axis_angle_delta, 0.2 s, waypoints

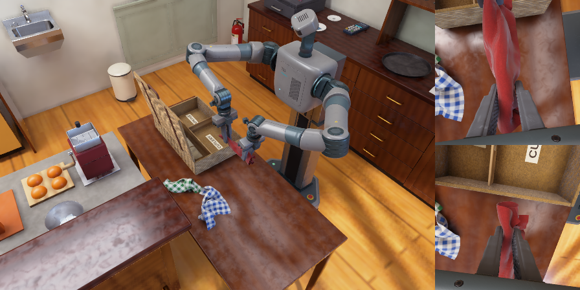R 532 -14 206, 0 17 -99, -100 -1 0, 16. L 526 140 207, 0 -21 -98, -100 0 0, 26. Base. Camera 1258 956 1403, -39 -58 -71, -82 57 -1

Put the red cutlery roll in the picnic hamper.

right position: 0.0 0.0 0.0; rotation: 0.62 0.46 -0.64 0.5; gripper: 1.4
left position: 0.0 0.0 0.0; rotation: 0.71 0.50 -0.50 0.4; gripper: 2.3
base: 0.0 -1.8 0.0
